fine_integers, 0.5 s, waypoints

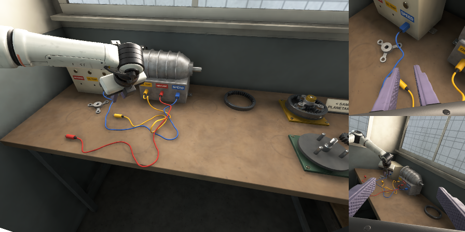R 316 -335 1205, 50 86 -7, 86 -49 14, 128. L 562 381 944, 34 55 -76, 85 -53 -1, 30. Base. Head 18 42. Camera 150 25 1296, 71 22 -67, 30 -95 0
31585,-33489,120547,-16095,-10840,-16285,12800,56199,38075,94405,-23387,-12891,-8527,2971,0,0,0,3077,7337

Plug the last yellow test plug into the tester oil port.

31582,-33489,120504,-16108,-10825,-16300,12800,54427,33576,92181,-20636,-15918,-7582,2971,10,1,-3,3058,7334
